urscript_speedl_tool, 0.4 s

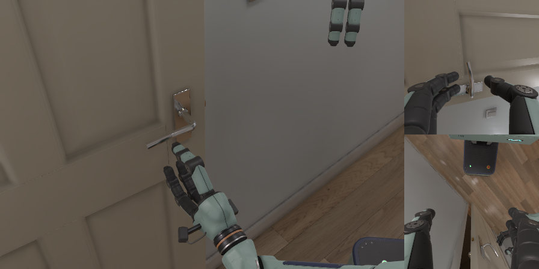R 266 481 841, 0 100 0, -9 0 -100, 152, tips 0 -92 177, 15 90 178, -15 90 178. L -55 711 643, -53 -22 82, 12 -97 -19, 53, tips 0 39 177, 15 -36 178, -15 -36 178. Camera 1721, -1 70 71, 100 1 0

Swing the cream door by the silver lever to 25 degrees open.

speedl(in_tool([0.000, 0.000, 0.000, 0.00, 0.00, 0.00]), a=5) # right
rq_move(0) # right
set_thumb([0.000, 0.000, 0.000]) # right
set_index([0.000, 0.000, 0.000]) # right
set_middle([0.000, 0.000, 0.000]) # right
speedl(in_tool([0.000, -0.003, 0.028, 0.00, 0.00, 0.00]), a=5) # left
rq_move(173) # left
set_thumb([0.000, -0.011, 0.000]) # left
set_index([0.000, 0.008, 0.002]) # left
set_middle([0.000, 0.008, 0.002]) # left
